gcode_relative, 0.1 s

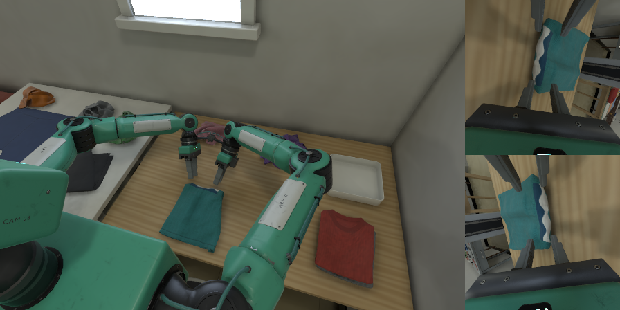R 549 -56 66, -61 22 -76, 78 0 -63, 32. L 549 52 69, -62 -22 -76, -78 1 63, 31. Base. Camera 59 -304 871, 60 22 -77, 28 -96 -5

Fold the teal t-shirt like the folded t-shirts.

T1 G91 G1 X-2.2 Y-2.2 Z8.8 A0.0 B-2.0 C0.0 S32.3
T2 G91 G1 X-2.3 Y0.9 Z7.9 A0.1 B-2.1 C0.0 S30.7
